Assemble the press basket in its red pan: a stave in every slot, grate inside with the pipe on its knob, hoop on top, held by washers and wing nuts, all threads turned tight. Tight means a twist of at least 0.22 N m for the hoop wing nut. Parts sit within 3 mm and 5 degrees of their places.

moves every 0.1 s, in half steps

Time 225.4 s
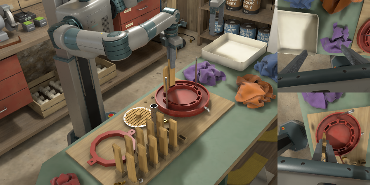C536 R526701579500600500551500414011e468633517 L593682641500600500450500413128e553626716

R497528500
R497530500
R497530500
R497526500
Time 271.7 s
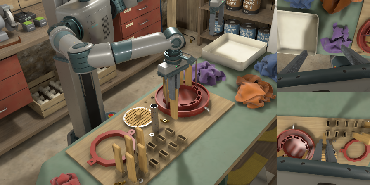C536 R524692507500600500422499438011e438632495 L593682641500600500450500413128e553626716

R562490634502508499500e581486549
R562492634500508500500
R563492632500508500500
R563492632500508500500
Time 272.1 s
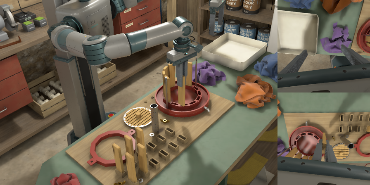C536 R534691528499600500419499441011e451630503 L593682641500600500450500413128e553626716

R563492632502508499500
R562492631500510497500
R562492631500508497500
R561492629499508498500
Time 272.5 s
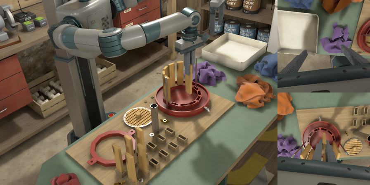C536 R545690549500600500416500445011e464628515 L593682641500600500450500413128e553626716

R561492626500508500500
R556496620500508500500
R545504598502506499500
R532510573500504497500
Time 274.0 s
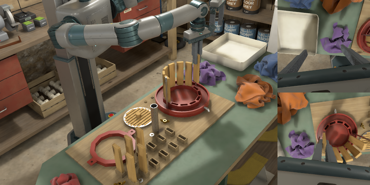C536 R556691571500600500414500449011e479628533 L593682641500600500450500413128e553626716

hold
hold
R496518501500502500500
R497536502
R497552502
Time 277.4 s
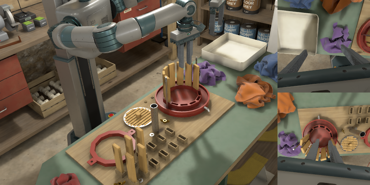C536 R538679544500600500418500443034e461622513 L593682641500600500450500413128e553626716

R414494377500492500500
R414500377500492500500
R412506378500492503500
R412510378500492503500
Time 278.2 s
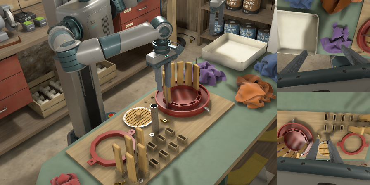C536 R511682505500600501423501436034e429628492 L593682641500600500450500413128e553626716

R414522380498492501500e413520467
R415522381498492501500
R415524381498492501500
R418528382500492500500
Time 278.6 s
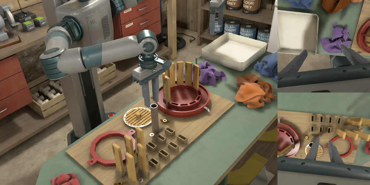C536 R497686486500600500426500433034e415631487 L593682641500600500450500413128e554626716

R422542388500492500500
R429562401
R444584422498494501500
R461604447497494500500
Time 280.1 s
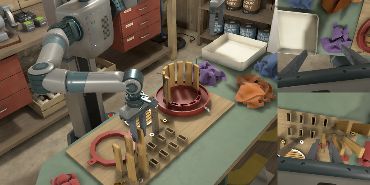C536 R485712467500600500430500429034e400644483 L593682641500600500450500413128e554626716

hold
hold
R500496503
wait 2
R500498503500500500466
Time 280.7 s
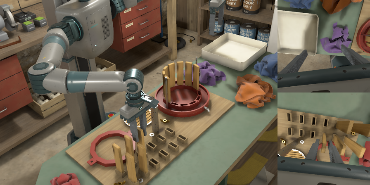C536 R485712468500600500430500429031e401644483 L593682641500600500450500413128e554626716

hold
hold
hold
R498484501
R498458501
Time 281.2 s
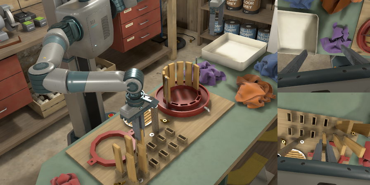C536 R485711468500600500430500429011e401644483 L593682641500600500450500413128e554626716

R500432503
R502414506500502500500
R513416520500508500500
R531430542500514500500
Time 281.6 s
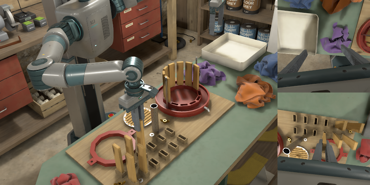C536 R486699469500600500428500430011e402640484 L593681641500600500450500413128e554626716

R551448569500518500500
R572466594501522502500
R583478608501524502500e586480519
R588484616500526500500e594480523
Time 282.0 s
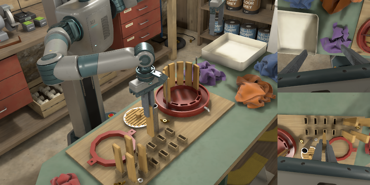C536 R498694483500600500420500440011e411636486 L593682641500600500450500413128e554626716

R588488616500528500500e595482527
R588490616500528500500e598484532
R588490616502528499500e602486537
R588490616502526499500e603488541
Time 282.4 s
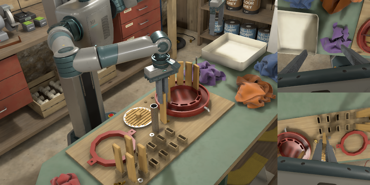C536 R512692501500600500412500453011e426633490 L593682641500600500450500413128e554626716

R590490618502526499500e605488547
R590490618500526500500e608488555
R590492618500528500500e611486562
R588492616499528498500
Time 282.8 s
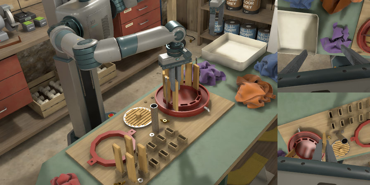C536 R527691520499600500406499466011e442630498 L593682641500600500450500413128e553626716

R588490616499528498500
R588490616499528498500
R588490616502526499500
R588490616502526499500
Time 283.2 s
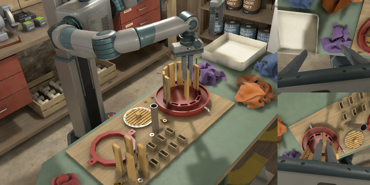C536 R542690538499600500402499481011e459628510 L593682641500600500450500413128e553626716

R586492613500526497500
R584494610499526498500
R573500595499524498500
R557508577499520498500
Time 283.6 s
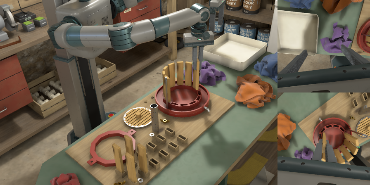C536 R555690556499600500400499495011e474628525 L593682641500600500450500413128e553626716

R537512550
R517508527
R504502509502502499500
hold
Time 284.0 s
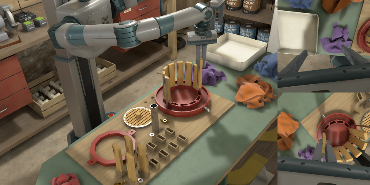C536 R559691560500600500400500499011e478628531 L593682641500600500450500413128e553626716

R497498500
hold
hold
hold
R496498498
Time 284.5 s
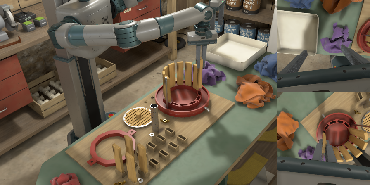C536 R559691560500600500400500499011e479629532 L593682641500600500450500413128e553626716

R495498496
hold
hold
hold
hold
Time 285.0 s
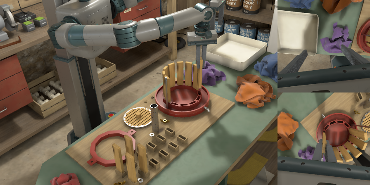C536 R559691560500600500400500499011e478629531 L593682641500600500450500413128e553626716

R497518500
R497536500500502500500
R497552500
R497550500
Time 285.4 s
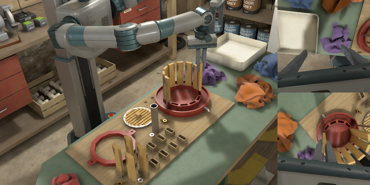C536 R559697560500600500400500500011e479631531 L593682641500600500450500413128e553626716

R494542499
R496532501
R496528501
R497530500
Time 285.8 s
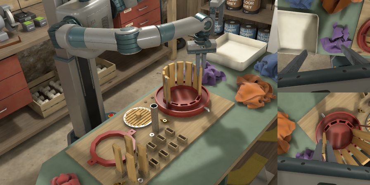C536 R559703560500600500400500500011e479635530 L593682641500600500450500413128e553626716

R497530500
R497526500
R497516500
hold
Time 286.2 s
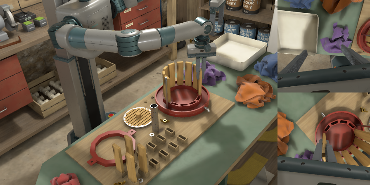C536 R559707560500600500400500500011e479637530 L593682641500600500450500413128e553626716

hold
hold
R497500500500500500523
hold
hold
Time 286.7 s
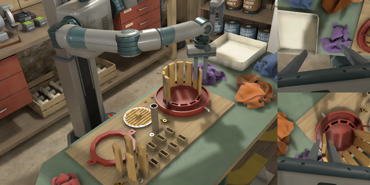C536 R559707560500600500400500500034e479637530 L593682641500600500450500413128e553626716

hold
R494486499
R494466499
R494438495
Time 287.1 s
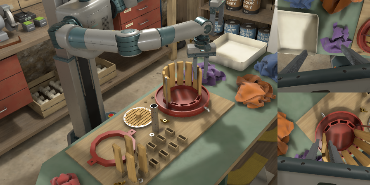C536 R559706560500600500400500500034e479637530 L593682641500600500450500413128e553626716

R491414492
R483402473
R465408449
R449424421500496500500
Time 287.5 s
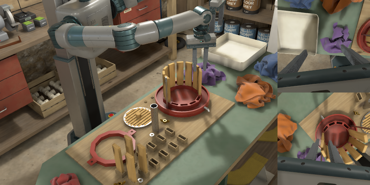C536 R557692557500600500400500500034e476629528 L593682641500600500450500413128e553626716

R435446399500488500500
R425464386500478500500
R421476380500474500500
R420482378500472500500
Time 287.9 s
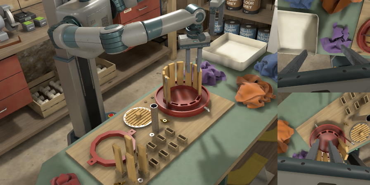C536 R547685540500600500400500491034e464626516 L593682641500600500450500413128e553626716

R418486376500470500500
R420488375500470500500
R420490375500470500500
R420492375500472500500
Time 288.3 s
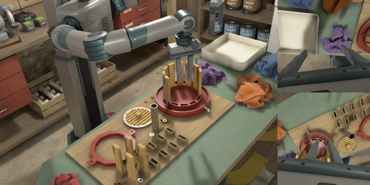C536 R534683520501600500403501475034e450627504 L593682641500600500450500413128e553626716

R418496376498470501500e424506452
R418500376498470501500e425508456
R418502376498470501500e429508461
R421504377500472500500
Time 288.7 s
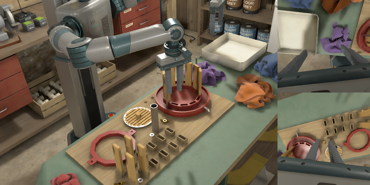C536 R521683500500600500409500459034e437628495 L593682641500600500450500413128e553626716

R421506377500472500500
R421510377500472500500
R420512378498470501500
R420514378498470501500
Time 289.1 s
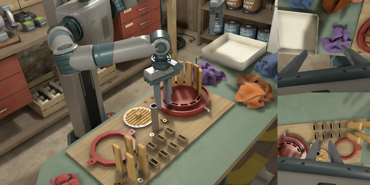C536 R509685480500600501417501445034e425631490 L593682641500600500450500413128e553626716

R420516378498470501500
R420518378500472500500
R422524378500476500500
R427538388498482501500
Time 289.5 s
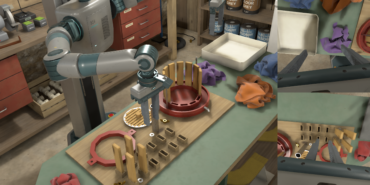C536 R497688460500600501426501432034e416634487 L593682641500600500450500413128e553626716

R436558400
R450582425497494500500
R465600449
R479602471e492542493
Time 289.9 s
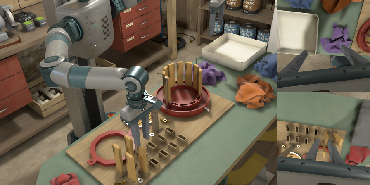C536 R488699446500600501430500429034e412640485 L593682641500600500450500413128e553626716

R490588487
R495562496
hold
R500512503
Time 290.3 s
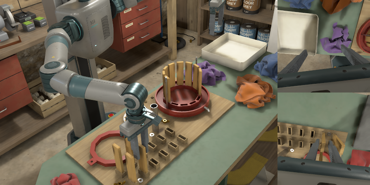C536 R487712444500600500430500429034e411644485 L593682641500600500450500413128e554626716

hold
hold
hold
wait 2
R499498506
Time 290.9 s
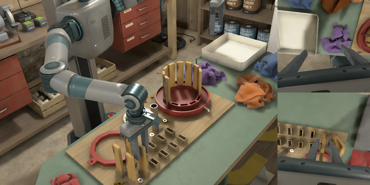C536 R487712444500600500430500429034e411644485 L593682641500600500450500413128e554626716

R499496506
hold
R500496503
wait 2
R500498503500500500466
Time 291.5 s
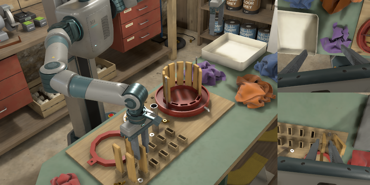C536 R487712445500600500430500429034e411644485 L593682641500600500450500413128e553626716

hold
hold
hold
R497484502
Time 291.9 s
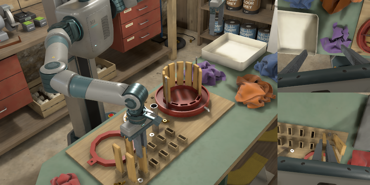C536 R487712445500600500430500429011e411644485 L593682641500600500450500413128e554626716

R497460502
R498432504
R502414506
R511414522500498500500
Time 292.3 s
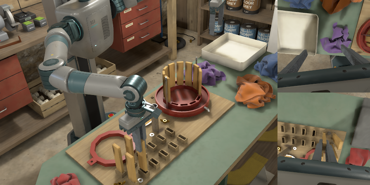C536 R487702445500600500430500429011e411641485 L593682641500600500450500413128e554626716

R525428547500496500500
R540448575500494500500
R554464600501492502500
R564476617501490502500
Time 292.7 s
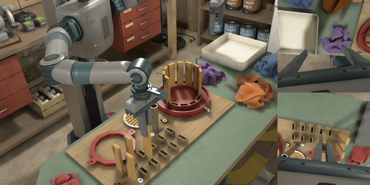C536 R494694456500600500432500426011e413637486 L593682641500600500450500413128e554626716

R570484625501490502500
R570488628500490500500e549484516
R566488630502490499500e555486517
R562488631502490499500e556488518
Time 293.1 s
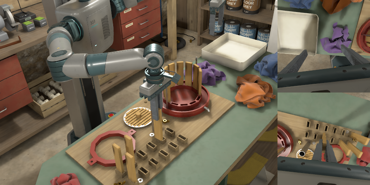C536 R505693477500600500437500423011e420635488 L593682641500600500450500413128e554626716

R559488633502490499500e557490520
R554490634500490500500
R551490636500490500500
R545490638500490500500
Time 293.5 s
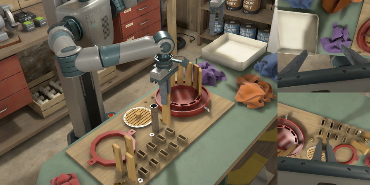C536 R514691498500600499441499419011e428633491 L593682641500600500450500413128e554626716

R541490639502490499500
R536490640502490499500
R535488641503490500500
R534490639503490500500
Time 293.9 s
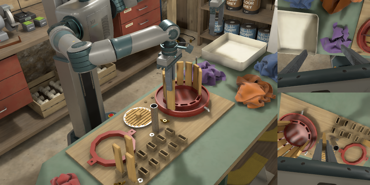C536 R521690520500600500446500416011e438631495 L593682641500600500450500413128e554626716

R530492635501490502500e572486544
R525500618500492500500
R520508595500492500500
R512510563
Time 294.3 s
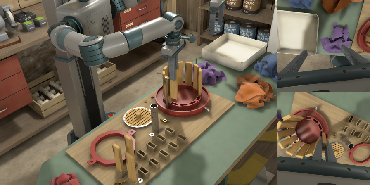C536 R525690538499600499449499414011e448629502 L593682641500600500450500413128e553626716

R505508534
hold
R497500502502500499500
hold
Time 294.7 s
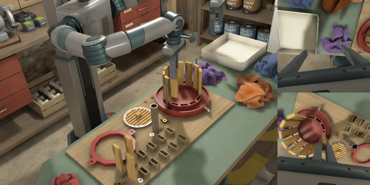C536 R526691541500600500450500413011e450630503 L593682641500600500450500413128e553626716

hold
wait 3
R496500498
hold
hold
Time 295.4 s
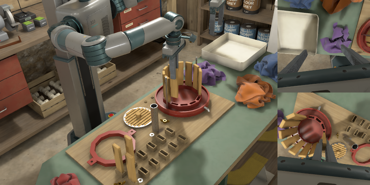C536 R526691541500600500450500413011e450630503 L593682641500600500450500413128e553626716

hold
hold
R497518500
R499536498
R499552498
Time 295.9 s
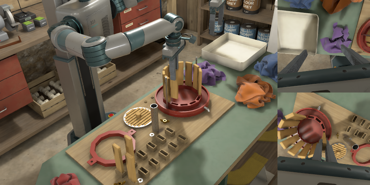C536 R526692541500600500450500413011e450631502 L593682641500600500450500413128e553626716

R499550498
R497542500
R496532501
R496528501
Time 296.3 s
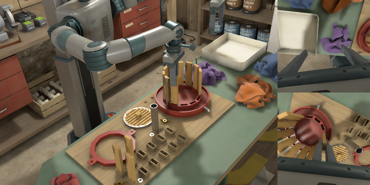C536 R526701541500600500450500413011e450635502 L593682641500600500450500413128e553626716

R498530501
R497530500
R498526501
R497516500
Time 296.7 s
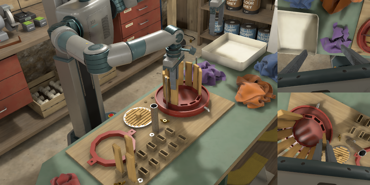C536 R526706541500600500450500413011e450638501 L593682641500600500450500413128e553626716

hold
hold
hold
R497500500500498500523
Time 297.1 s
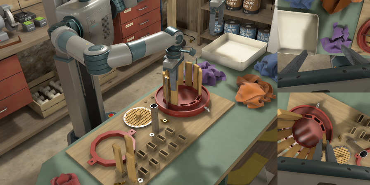C536 R526707541500600500450500413011e450639501 L593682641500600500450500413128e553626716

hold
hold
hold
R498494501
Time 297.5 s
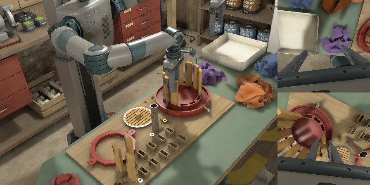C536 R526707541500600500451500413034e450639501 L593682641500600500450500413128e553626716

R498476501
R497454500
R494422495500502500500
R486400485500504500500
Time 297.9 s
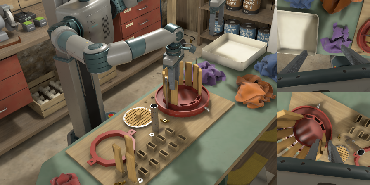C536 R526702540500600500451500413034e450636501 L593682641500600500450500413128e553626716

R475388463500508500500e470442493
R460392440500508500500
R446410413500510500500
R435430399500510500500
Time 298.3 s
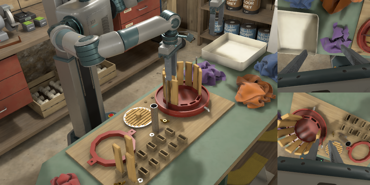C536 R521685533500600500447500415034e443627499 L593682641500600500450500413128e554626716

R427452385500510500500
R424470380500508500500
R422486378500508500500
R422500378498508501500
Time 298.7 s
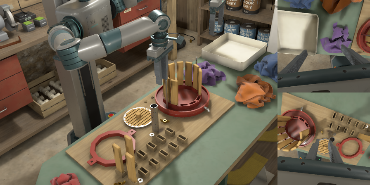C536 R510679514501600501443501418034e428627492 L593682641500600500450500413128e553626716

R422508378498510501500e416514470
R422516378498510501500
R421520377498510501500
R422524378500508500500
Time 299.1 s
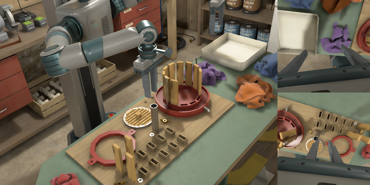C536 R498681494500600500439500421034e414630487 L593682641500600500450500413128e553626716

R422526378500508500500
R424528380500508500500
R425532382498510501500
R427540385498510501500
